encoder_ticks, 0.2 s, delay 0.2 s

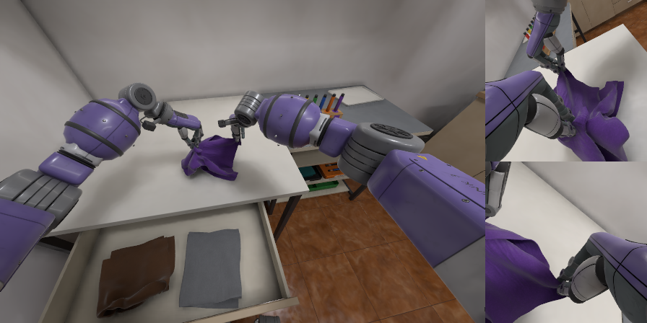R joints 96 13 -82 67 45 -57 47, 655 25 908, 4 2 -100, 96 27 4, 0, tips 15 40 124, 22 50 126, 3 50 125, -13 47 122. L joints 78 36 -42 74 78 -74 -40, 594 175 927, -1 0 -100, -48 88 0, 0, tips 14 -36 126, 21 -50 126, 4 -52 127, -13 -47 122. Torso joints 448. Base. Head 0 49. Camera 157 0 1330, 66 0 -75, 0 -100 0
3145,2195,1112,2810,2563,1404,2583,0,15,40,124,22,50,126,3,50,125,-13,47,122,2932,2454,1571,2894,2937,1202,1596,0,14,-36,126,21,-50,126,4,-52,127,-13,-47,122,448,0,0,2048,2049,2602

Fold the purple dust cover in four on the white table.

3143,2211,1116,2818,2567,1407,2573,0,22,83,96,17,22,110,5,37,117,-13,47,122,2932,2454,1571,2894,2937,1202,1596,0,15,-47,123,20,-44,124,4,-48,125,-13,-48,122,448,0,0,2048,2050,2602
